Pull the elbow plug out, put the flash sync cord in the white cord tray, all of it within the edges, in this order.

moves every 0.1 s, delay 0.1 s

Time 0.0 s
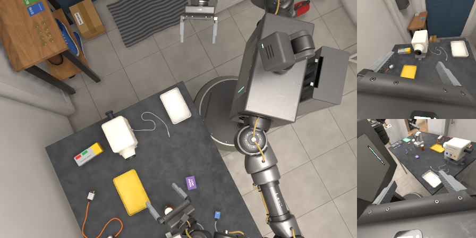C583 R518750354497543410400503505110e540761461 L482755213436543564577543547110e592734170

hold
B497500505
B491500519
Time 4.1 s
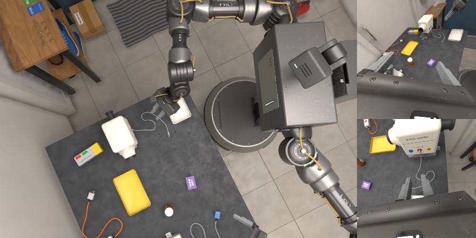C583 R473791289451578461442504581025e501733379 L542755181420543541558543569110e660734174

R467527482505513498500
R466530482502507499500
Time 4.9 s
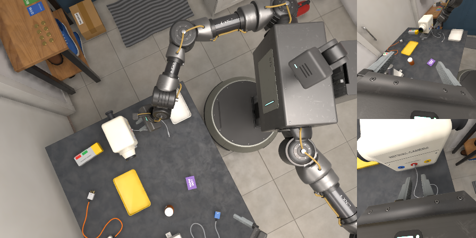C583 R455806279447581474456500590025e504739356 L542755181420543541558543569110e660734174

hold
hold
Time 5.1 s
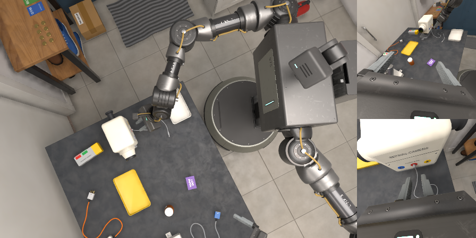C583 R455806279447581474456500590025e504739356 L542755181420543541558543569110e660734174

R496501498500500500497
R491503496
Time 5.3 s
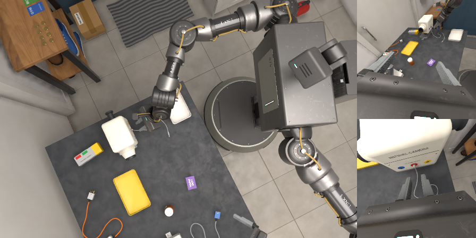C583 R455806279447581474456500590025e504739356 L542755181420543541558543569110e660734174

R488504495
R488503495
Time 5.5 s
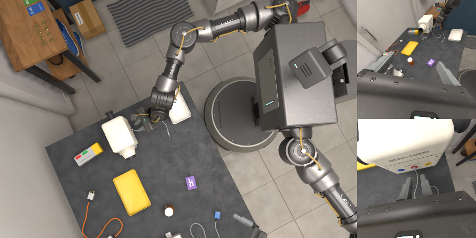C583 R453807278447581474456500590022e504739355 L542755181420543541558543569110e660734174

R489503495
R490503496
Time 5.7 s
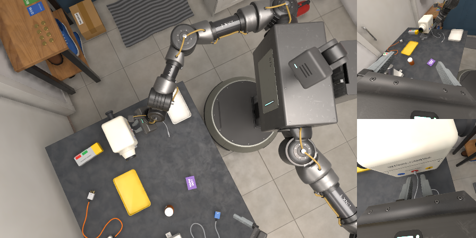C583 R451808277447581474456500590022e505740353 L542755181420543541558543569110e660734174

R493502497
R497501500500500500497
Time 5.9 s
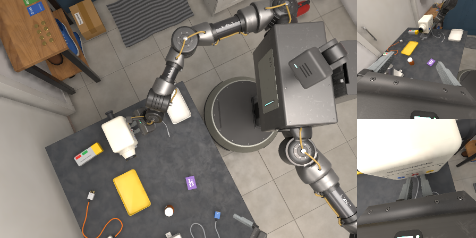C583 R449808276447581474456500590022e505741351 L542755181420543541558543569110e660734174

hold
R500500501499500500481
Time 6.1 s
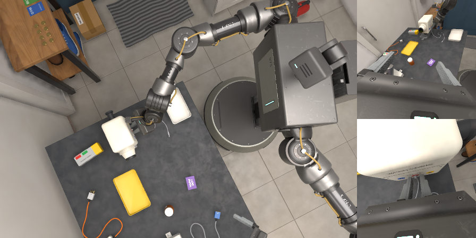C583 R448809276447581474456500590019e505741350 L542755181420543541558543569110e660734174

R500500500
hold
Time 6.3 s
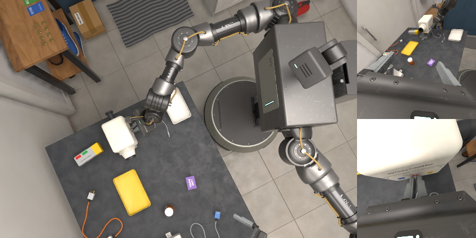C583 R448809276447581474456501590006e505741351 L542755181420543541558543569110e660734174

hold
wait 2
R504500503
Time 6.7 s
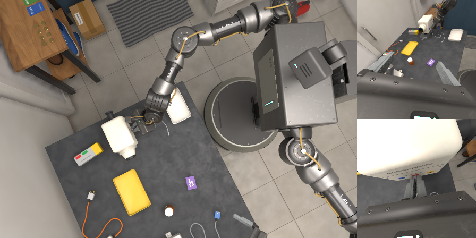C583 R448809276448581474456501590006e505741351 L542755181420543541558543569110e660734174

R510500506501500501500
R514500508
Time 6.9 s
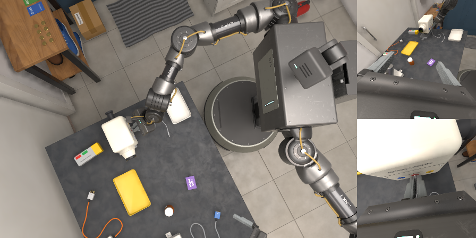C583 R448809276447581473456501590005e505741352 L542755181420543541558543569110e660734174

R513499508
R508499505
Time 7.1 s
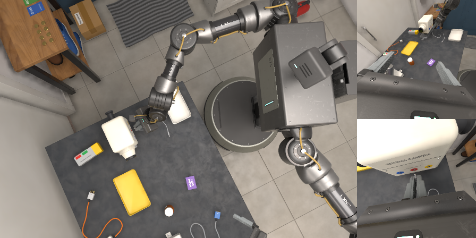C583 R451809278447581474456499590005e504741354 L542755181420543541558543569110e660734174

hold
hold
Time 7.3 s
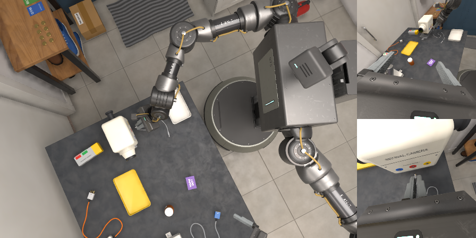C583 R453808279447581474456499590005e504741355 L542755181420543541558543569110e660734174

hold
hold
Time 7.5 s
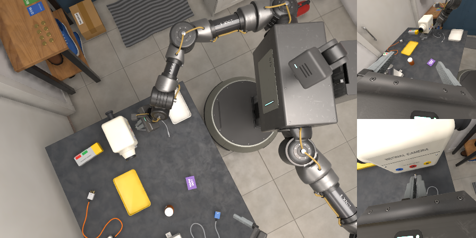C583 R453809279447581474456499590005e504741355 L542755181420543541558543569110e660734174

R511481498
R522461496500499500500
R528449495
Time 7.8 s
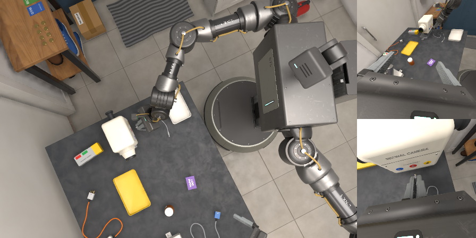C583 R455806279447581474456500590005e504739356 L542755181420543541558543569110e660734174

R528449495500499499500e505459496
R528449494500499499500e510447494
